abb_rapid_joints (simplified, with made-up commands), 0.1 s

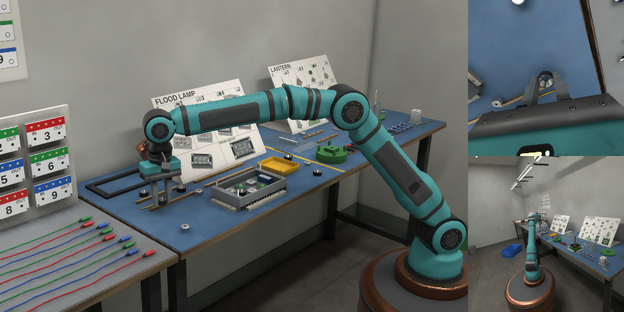R joints -54 36 61 0 82 72, 605 763 45, 0 1 -100, 30 95 0, 28. Base. Camera -501 1696 730, 62 -70 -36, -75 -66 1
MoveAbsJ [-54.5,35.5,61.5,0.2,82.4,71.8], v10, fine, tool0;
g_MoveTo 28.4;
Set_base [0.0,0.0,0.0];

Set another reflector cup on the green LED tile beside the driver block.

MoveAbsJ [-54.0,31.5,63.0,0.2,85.1,72.8], v300, fine, tool0;
g_MoveTo 0.0;
Set_base [0.0,-0.1,0.0];
